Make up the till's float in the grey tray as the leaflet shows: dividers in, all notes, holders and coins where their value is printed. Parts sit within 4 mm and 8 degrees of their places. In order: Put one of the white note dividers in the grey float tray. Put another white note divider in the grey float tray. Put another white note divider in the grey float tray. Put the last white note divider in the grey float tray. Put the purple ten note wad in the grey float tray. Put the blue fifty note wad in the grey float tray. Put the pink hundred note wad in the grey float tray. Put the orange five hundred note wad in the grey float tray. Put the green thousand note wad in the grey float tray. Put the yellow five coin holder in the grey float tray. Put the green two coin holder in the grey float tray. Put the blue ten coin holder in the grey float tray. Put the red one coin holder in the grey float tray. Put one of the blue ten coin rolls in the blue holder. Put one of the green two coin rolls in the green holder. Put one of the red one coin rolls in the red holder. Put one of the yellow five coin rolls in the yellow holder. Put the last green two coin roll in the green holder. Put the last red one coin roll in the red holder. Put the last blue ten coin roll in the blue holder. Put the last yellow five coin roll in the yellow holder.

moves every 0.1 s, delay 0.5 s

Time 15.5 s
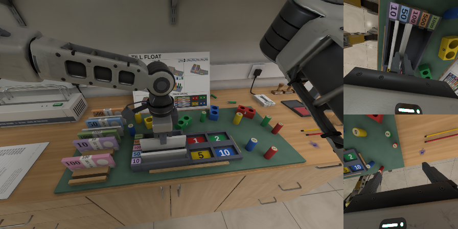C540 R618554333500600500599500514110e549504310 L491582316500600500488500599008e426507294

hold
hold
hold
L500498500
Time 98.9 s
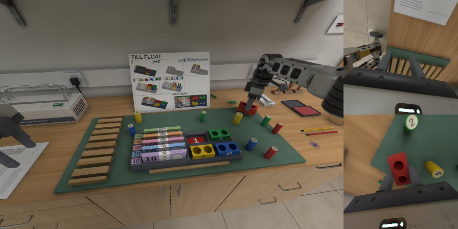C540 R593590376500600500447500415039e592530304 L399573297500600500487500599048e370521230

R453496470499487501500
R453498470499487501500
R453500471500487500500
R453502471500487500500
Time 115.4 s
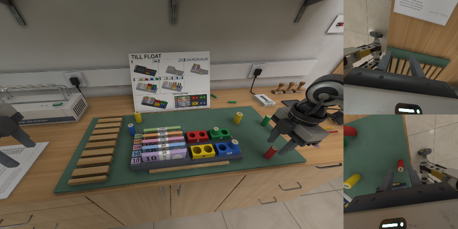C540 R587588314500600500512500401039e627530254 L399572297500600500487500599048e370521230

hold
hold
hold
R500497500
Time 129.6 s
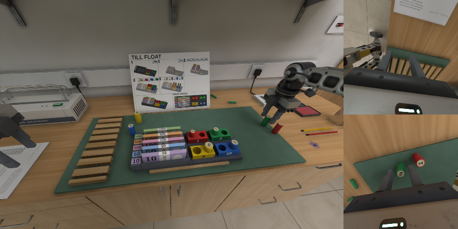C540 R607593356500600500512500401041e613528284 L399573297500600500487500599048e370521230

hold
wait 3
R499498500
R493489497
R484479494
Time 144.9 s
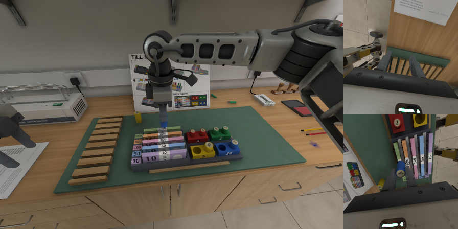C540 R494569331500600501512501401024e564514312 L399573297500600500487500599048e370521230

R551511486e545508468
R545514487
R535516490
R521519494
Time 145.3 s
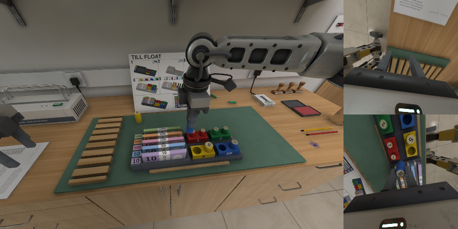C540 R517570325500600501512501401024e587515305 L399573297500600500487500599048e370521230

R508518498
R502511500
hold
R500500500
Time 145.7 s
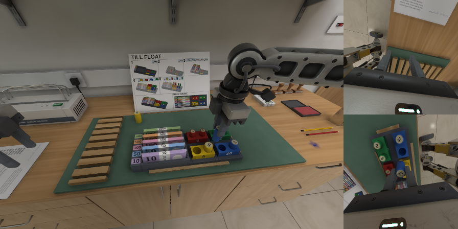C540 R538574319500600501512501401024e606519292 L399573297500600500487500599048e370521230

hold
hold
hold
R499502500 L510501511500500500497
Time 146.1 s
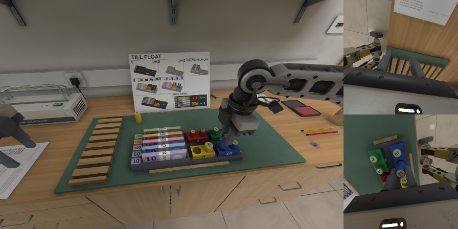C540 R544581317500600500513500401024e610523288 L399573297500600500487500599048e370521230

R499505500 L520501523500500500497
R500509501 L529502532
R501512500 L533503536
R500515500 L535503538
R500517500 L535503539e525484548
R500513500 L536503539e528487546
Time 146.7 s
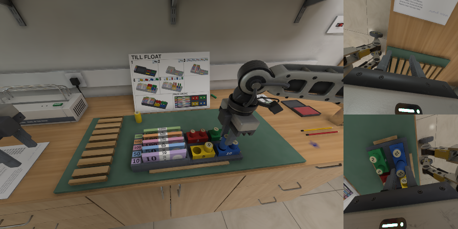C540 R544582317500600500512500401024e610523289 L400573298500600500487500599048e370520233

R500508500500500500510 L535504539e530492543
R500503500500500500509 L535504538
R500500500 L535504538
R500497500 L535505539
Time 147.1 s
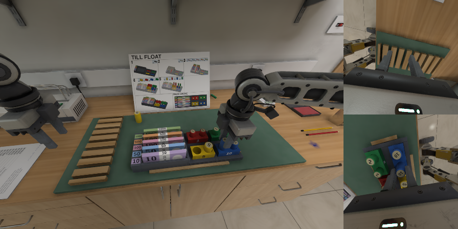C540 R544587317500600500512500401024e610525289 L414574313500600500487500599045e376512252

R500494500 L535506539
R502483500 L535506539e543507533
R506472501 L534507538e546508530
R519468502 L533508536
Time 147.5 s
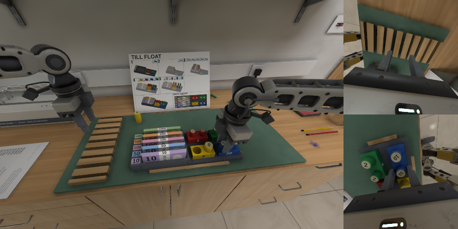C540 R544591317500600500513500401033e609526289 L429575330500600500487500599045e389508271

R532469504 L530511533
R543473505 L522514525
R548477506 L514516516
R548483505 L505510509
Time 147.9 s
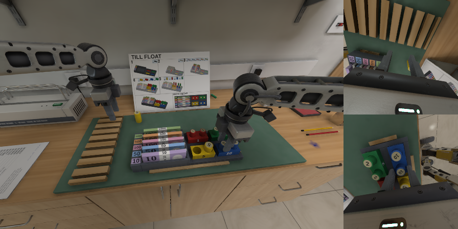C540 R544587317500600500512500401033e610525289 L444578346500600500487501599045e406510286

R544490505
R533502504 L499500501
R521511503
R510510501
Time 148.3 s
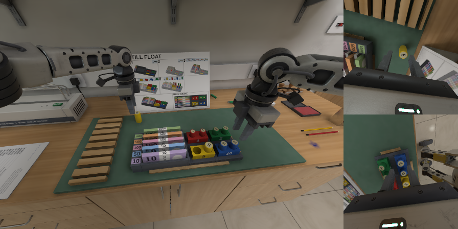C540 R556574319500600500512500401033e616523279 L457583360500600499487501599045e425518296

hold
R500500500
hold
L500501500
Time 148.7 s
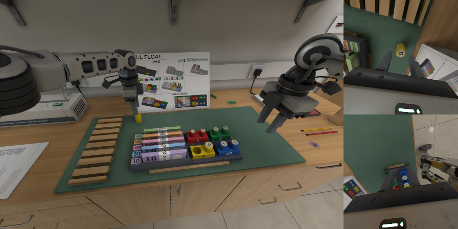C540 R574570321500600500512500401033e622525268 L458585362500600500487500599045e428520297

L500508500
L500516499
L500518500
L500516500
L500510500
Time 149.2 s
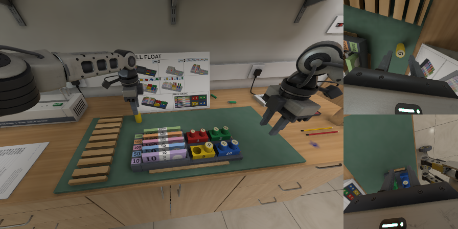C540 R577573321500600500513500401033e623526267 L458585362500600500487500599045e428520297

hold
hold
L500499500500501500460
L500500500500501500460
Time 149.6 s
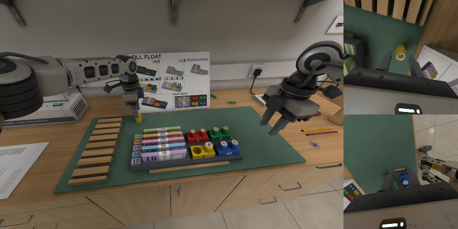C540 R577573321500600500512500401033e623526267 L458591362500600500487500599045e428523297

L500500500500500500472
hold
L501497500
L504486497
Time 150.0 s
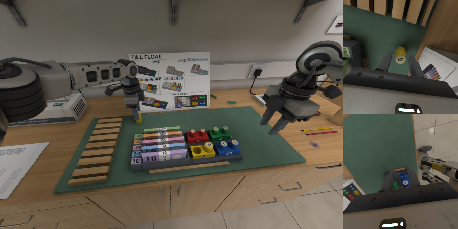C540 R577573321500600500512500401033e623526267 L458593362500600500487500599045e428525298

L510472493e498479497
L520466484
L531468476
L538474471
L541479468
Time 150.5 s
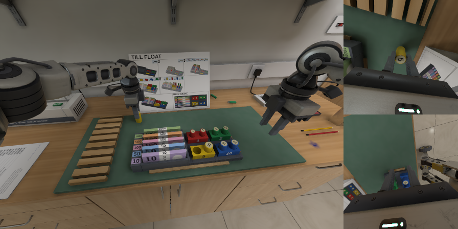C540 R577573321500600500512500401033e623526267 L458593362500600500488500599027e428524298

L543483467e511481497
L544486467e516482498
L544489466e518486499
L544492466e520489499
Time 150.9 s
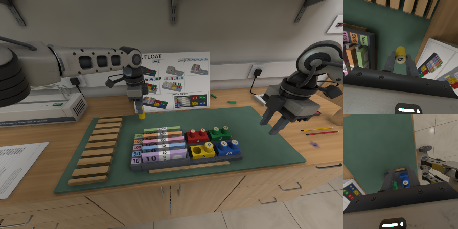C540 R577572321500600500512500401033e623526267 L466581356500600501488500599027e427515296

L544495466e523491499
L545497466e526492499
L545501466e529495499
L543505467e530497498
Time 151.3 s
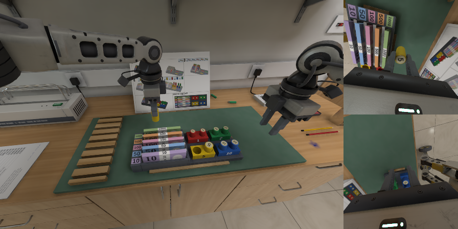C540 R577572321500600500512500401033e623526267 L485573342500600500488500599027e431507295

L536511472
R500500500 L528517478
L516521487
L506519496
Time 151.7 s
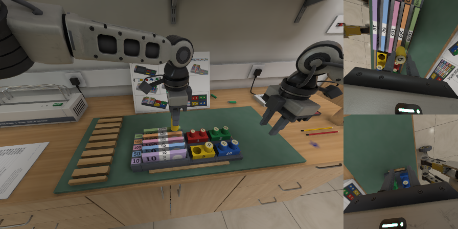C540 R577573321500600500512500401033e623526267 L504571327500600500488500599027e441503294

L500512500
hold
hold
hold
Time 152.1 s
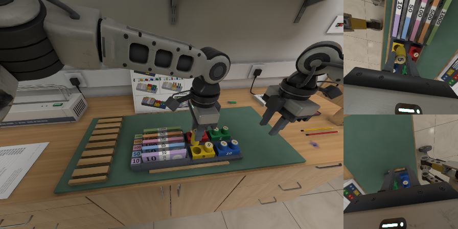C540 R577573321500600500512500401033e623526267 L519576315500600500488500599027e453503294

L500501500
L500504500
L500509500
L500512500
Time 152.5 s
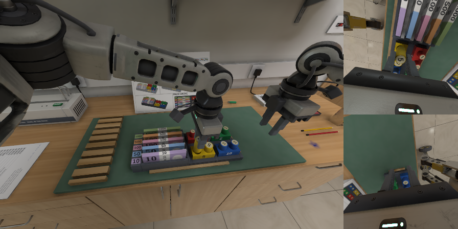C540 R577573321500600500512500401033e623526267 L521581314500600500488500599027e454506295

L500515500
L500517500e503506501
L500513500
L500507500500500500510
L499503500500500500508
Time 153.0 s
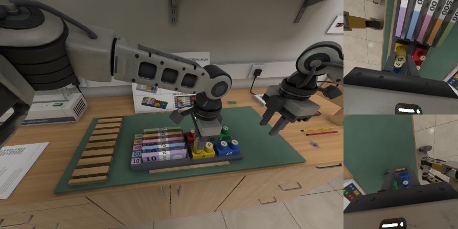C540 R577573321500600500512500401033e623526267 L521584314500600500488500599027e454507295

hold
hold
hold
L500498500
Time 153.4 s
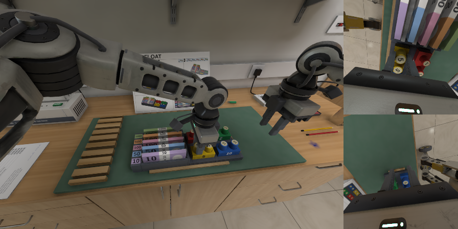C540 R577573321500600500512500401033e623526267 L521590314500600500488500599027e455510296

L500494500
L499484500
L495475499
L482473497
L468477495500500500525e468480496
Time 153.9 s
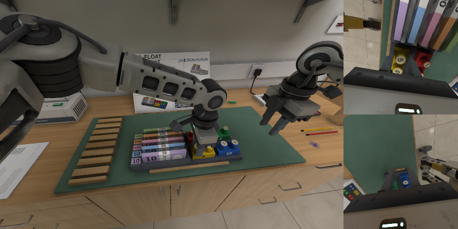C540 R577573321500600500512500401033e623526267 L521591314500600500488500599035e455511296

L458480494e459478493
L453481494e455481491
L451482493e452485488
L450483493e452488485
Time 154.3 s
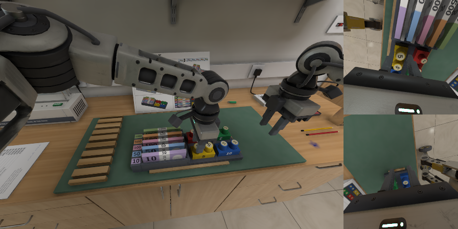C540 R577573321500600500512500401033e623526267 L520584314500600500488500599035e453508295

L450485493e453491482
L450485493e453493479
L449486493e454496476
L449487493e455499474
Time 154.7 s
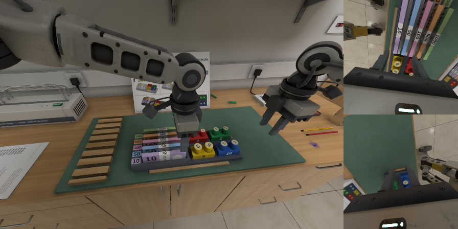C540 R577573322500600500512500401033e623526267 L503575312501600501488500599060e437499293

L449488493e457502471
L449488493e459503468
L449489493e461506466
L449490493e464509465
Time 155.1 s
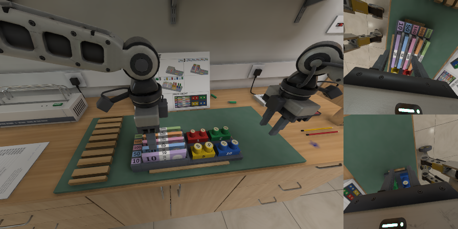C540 R577573321500600500512500401033e623526267 L482568309501600501488499599060e416495285

L450492494
L454494494
L462499495
L471504496
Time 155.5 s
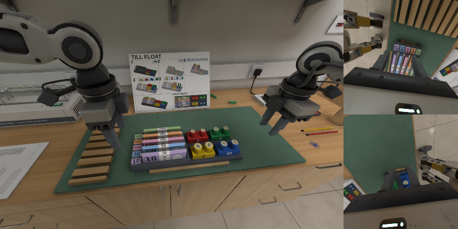C540 R577573321500600500512500401033e623526267 L460563305501600501488500599060e397495272

L484504498
hold
hold
hold
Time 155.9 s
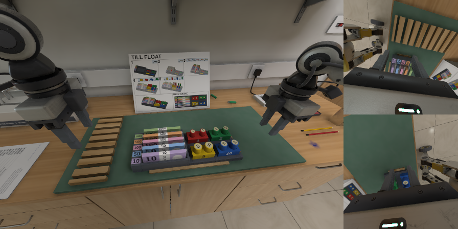C540 R577573321500600500512500401033e623526267 L440559303501600501488500599060e383501257

hold
hold
hold
hold
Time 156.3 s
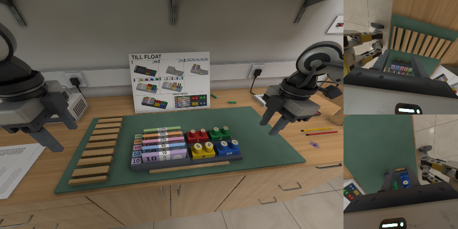C540 R577573321500600500512500401033e623526267 L432560301501600500488500599060e379504252

hold
hold
hold
hold
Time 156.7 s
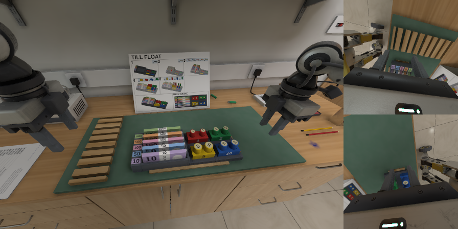C540 R577573321500600500512500401033e623526267 L432560301500600500488500599060e379504252

hold
hold
hold
hold
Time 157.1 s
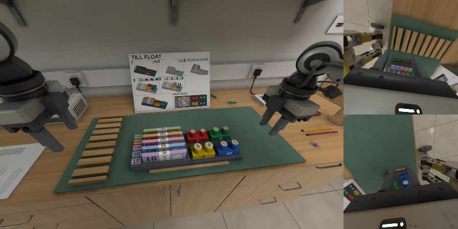C540 R577573321500600500512500401033e623526267 L432560301500600500488500599060e379504252

done
